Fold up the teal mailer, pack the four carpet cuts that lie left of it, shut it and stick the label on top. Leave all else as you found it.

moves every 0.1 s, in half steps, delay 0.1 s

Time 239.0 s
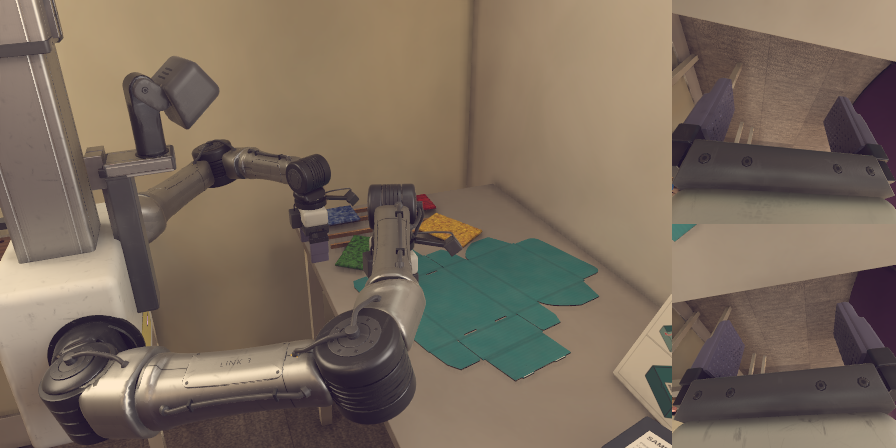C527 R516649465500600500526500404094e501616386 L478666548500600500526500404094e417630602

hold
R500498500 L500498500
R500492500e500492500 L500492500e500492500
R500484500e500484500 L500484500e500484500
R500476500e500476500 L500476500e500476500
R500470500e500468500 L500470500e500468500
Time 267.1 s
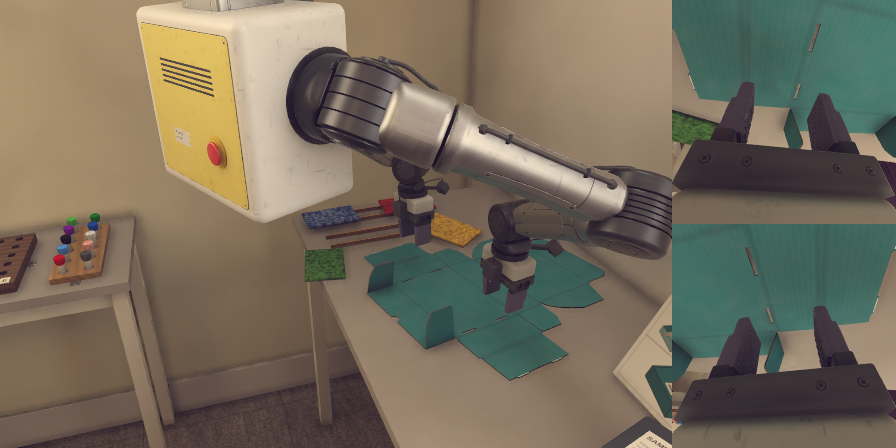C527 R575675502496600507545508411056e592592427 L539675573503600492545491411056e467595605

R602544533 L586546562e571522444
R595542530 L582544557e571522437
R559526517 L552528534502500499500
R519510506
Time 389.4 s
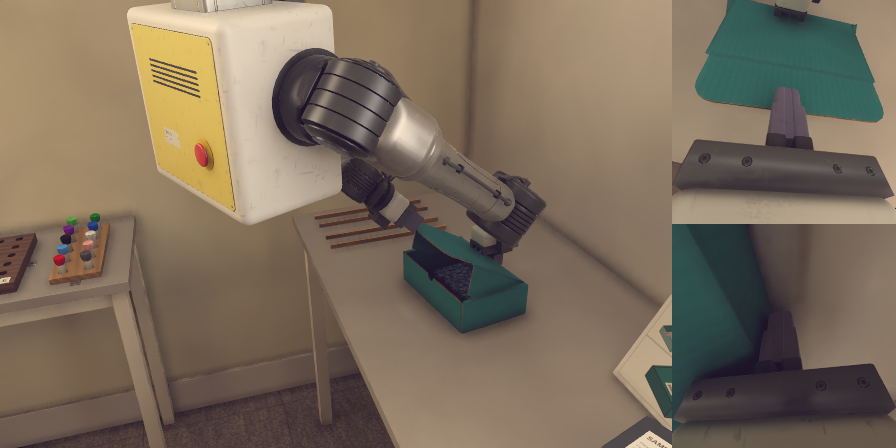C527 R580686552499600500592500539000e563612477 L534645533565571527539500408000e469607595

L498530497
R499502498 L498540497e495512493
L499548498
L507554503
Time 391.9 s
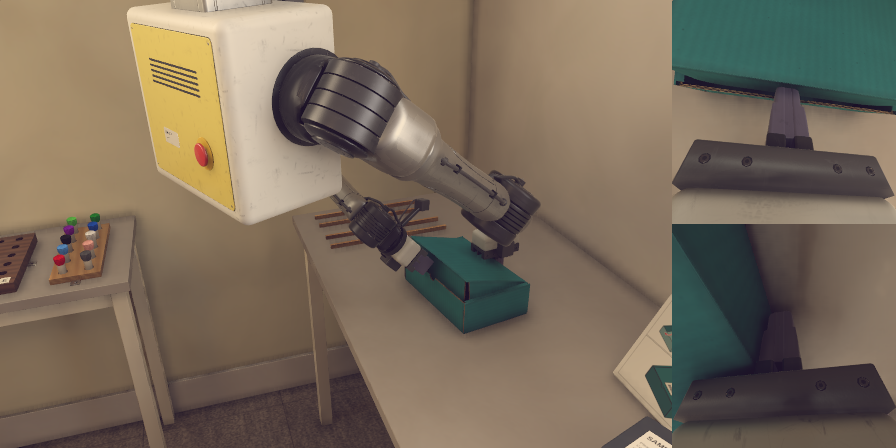C527 R580689552498600500592501539000e562612479 L539670535563573526539500408000e467615588

L529458513492500520500
L538484515491500521500
L540506515491500519500
L527536510493500515500
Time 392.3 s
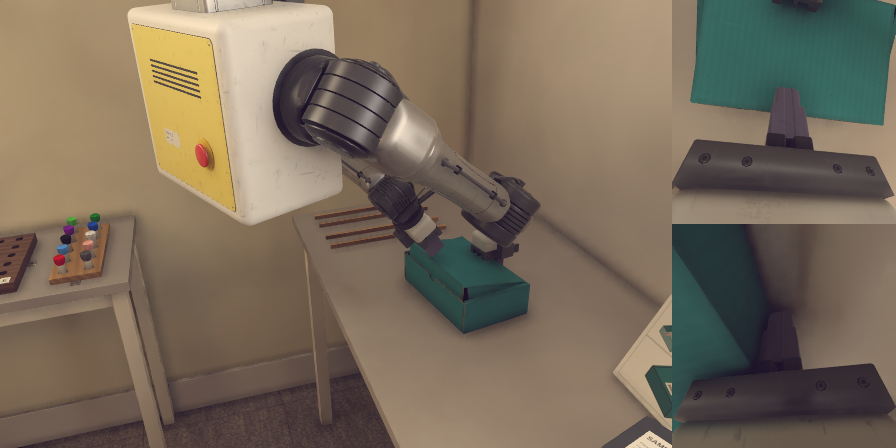C527 R580690552499600500592501539000e562613479 L546663538552583522539500408000e473608592

R495510496 L508554501495500511500e508508484
R497494495 L494548499497500507500
R499472498 L496528498
R506454501 L500518500
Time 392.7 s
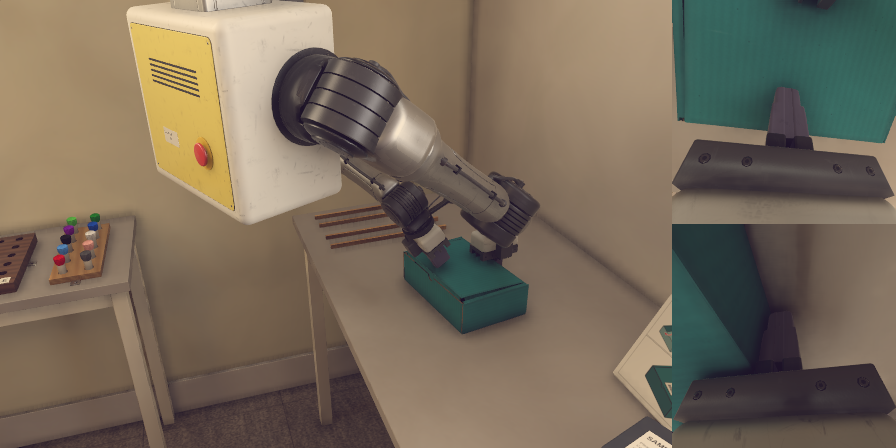C527 R579690552499600500592501539000e562613479 L548671539546587519539500408000e475608589

R507452503 L500514500
R503470500
L500504500
hold
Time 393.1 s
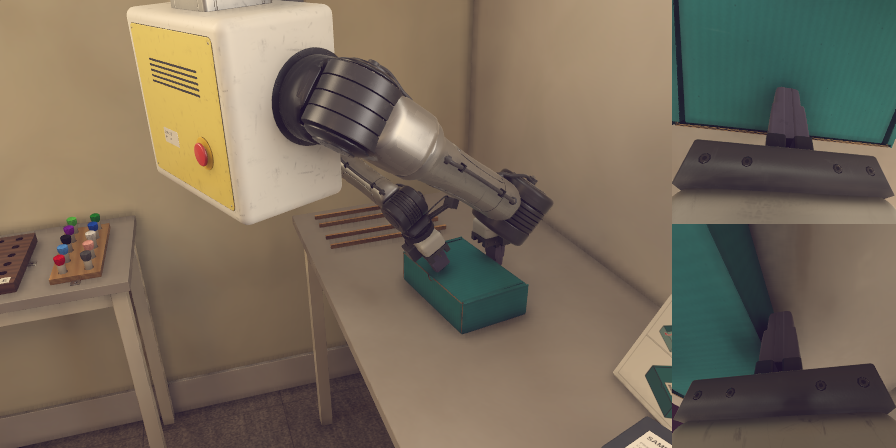C527 R580681552500600500592500539000e566610476 L548674539546587519539500408000e475610588

hold
hold
hold
R501502502
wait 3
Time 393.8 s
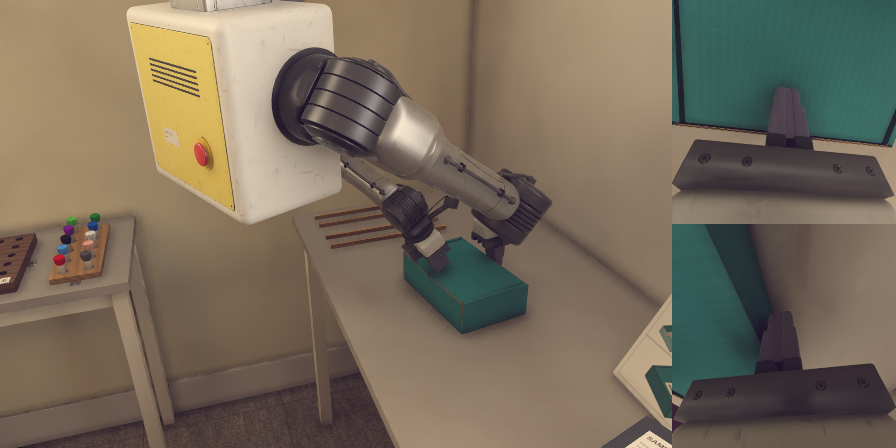C527 R580681552500600500592500539000e565610476 L548674539546587519539500408000e475610588

R507456478500500500510 L496470505500500503500
R513416456500500497512 L493438515497500507500
R516412430503500493500 L498428531497500507500e497454541
R507436414506498491514 L500440549497500507500e491450543
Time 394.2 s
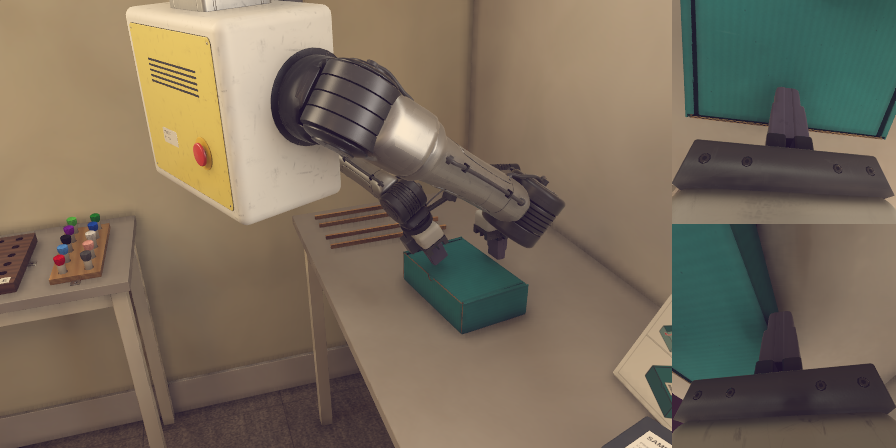C527 R581673548501600501592499539000e571608469 L547668540544588518539500408000e474607591

R495460393507498490500 L503452566e484452543
R492474378508496487505 L507462571498500504500
R491484371508496484500e522484359 L506478550
R490486369508498484500
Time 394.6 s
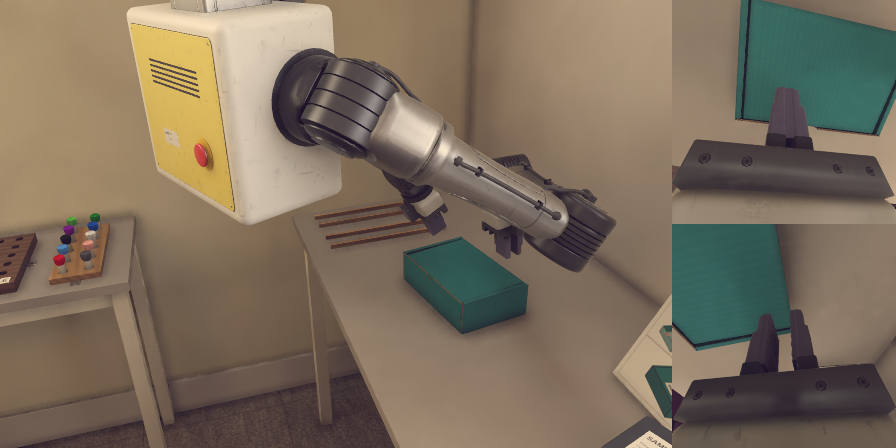C527 R582663527509599506591489540016e579607443 L548657553541590517539500408000e471597600

R491486367510498486500
R489486368510496486504
R490486369508496484500
R490486372507498485500
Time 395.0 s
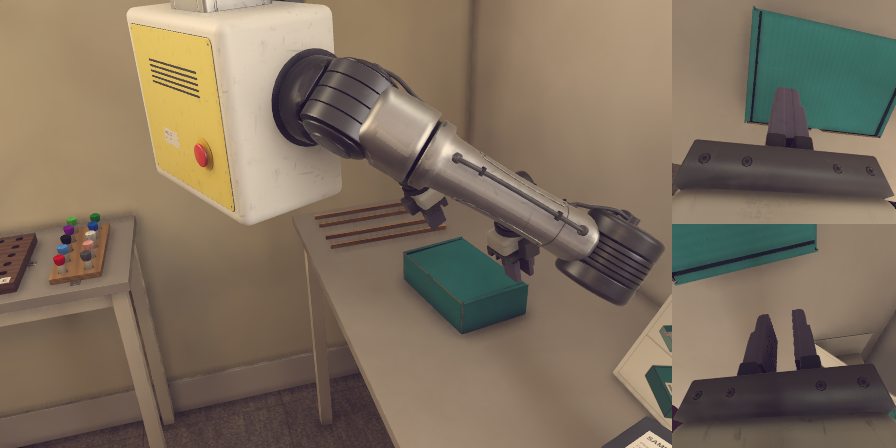C527 R580659499521597513588476541020e580600413 L548656555541590517539500408000e471595601

R491486371507498485500
R491486371508498484505
R491486371508496484500
R491486374508496484500
